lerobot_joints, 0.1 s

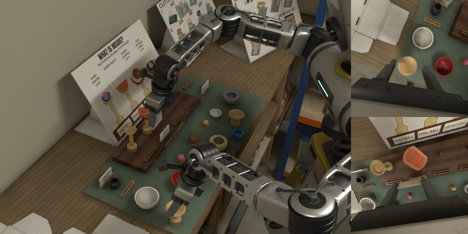R joints 99 25 -105 74 -89 80 81, 563 -153 140, 14 -9 -99, -53 -85 0, 59. L joints 93 42 -104 98 78 -62 -141, 524 155 100, 32 -13 -94, -37 -93 0, 70. Torso joints 453. Base. Camera 576 841 992, -6 -76 -65, -100 7 0
{"right_j1.pos": 99.0, "right_j2.pos": 25.0, "right_j3.pos": -105.2, "right_j4.pos": 74.3, "right_j5.pos": -88.8, "right_j6.pos": 79.9, "right_j7.pos": 80.8, "right_grip.pos": 54, "left_j1.pos": 93.1, "left_j2.pos": 41.5, "left_j3.pos": -103.6, "left_j4.pos": 98.4, "left_j5.pos": 77.7, "left_j6.pos": -62.0, "left_j7.pos": -141.0, "left_grip.pos": 64, "t1.pos": 453.1, "forward.pos": 0.0, "left.pos": 0.0, "turn_left.pos": 0.0}

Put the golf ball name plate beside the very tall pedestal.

{"right_j1.pos": 95.7, "right_j2.pos": 16.0, "right_j3.pos": -104.8, "right_j4.pos": 64.7, "right_j5.pos": -89.3, "right_j6.pos": 78.6, "right_j7.pos": 80.7, "right_grip.pos": 47, "left_j1.pos": 92.8, "left_j2.pos": 42.0, "left_j3.pos": -103.8, "left_j4.pos": 98.5, "left_j5.pos": 77.4, "left_j6.pos": -61.8, "left_j7.pos": -141.3, "left_grip.pos": 64, "t1.pos": 453.1, "forward.pos": 0.0, "left.pos": 0.0, "turn_left.pos": 0.0}
